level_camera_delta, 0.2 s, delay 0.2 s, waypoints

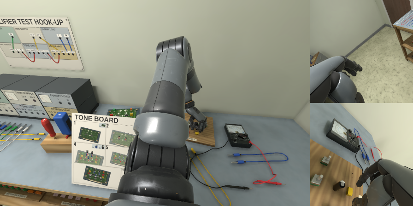R 229 553 525, -6 98 -21, 79 -9 -61, 12, tips 17 26 123, 25 66 125, 6 44 75, -13 41 67. L -531 224 -267, 0 100 0, 99 0 -12, 96, tips 17 13 122, 29 -106 123, 6 -107 125, -18 -107 121. Base. Head -83 35. Camera 607, 0 58 81, 100 0 0

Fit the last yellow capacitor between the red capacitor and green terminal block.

R506521499499502501501t500500500i500500500m500500500r500500500 L500500499 B500500500 E505500
